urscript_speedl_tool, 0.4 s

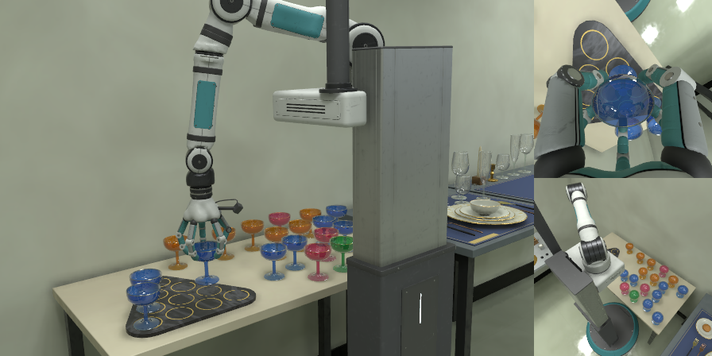R -186 480 1393, 0 100 0, -87 0 -49, 79, tips 0 -48 146, 46 -14 146, 28 38 146, -28 38 146, -44 -14 146. Base. Camera 1398, -1 20 98, 100 3 0

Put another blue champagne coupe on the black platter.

speedl(in_tool([-0.001, 0.174, 0.076, -0.01, -0.01, -0.24]), a=5)
rq_move(152)
set_thumb([0.000, 0.000, 0.000])
set_index([0.000, 0.000, 0.000])
set_middle([0.000, 0.000, 0.000])
set_ring([0.001, 0.003, 0.001])
set_little([0.000, 0.000, 0.000])
set_base([0.000, 0.000, 0.000])
